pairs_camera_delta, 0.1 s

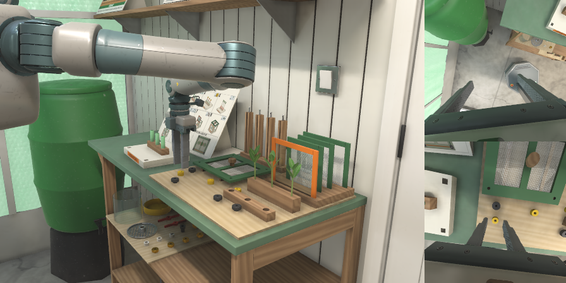R -106 70 1263, 0 96 27, 55 22 -80, 44. L -772 -283 1470, 0 96 26, 86 14 -50, 128. Base. Camera 456, 0 -96 -26

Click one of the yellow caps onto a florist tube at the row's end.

R: position x=+0 y=+7 z=+2 | L: position x=+0 y=+0 z=+0 rotation rx=+0.1 ry=+0.0 rz=+0.0 | base forward=+0 left=+0 turn_left=+0.0
